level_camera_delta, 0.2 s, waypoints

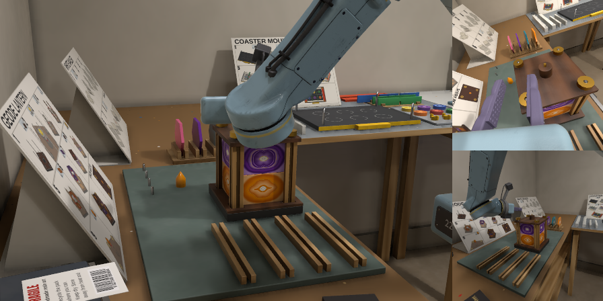R 31 182 863, -8 18 98, 100 0 8, 32. Base. Camera 406, 0 29 96, 100 0 0

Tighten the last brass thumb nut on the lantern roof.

R499503503476488497500 B500500500
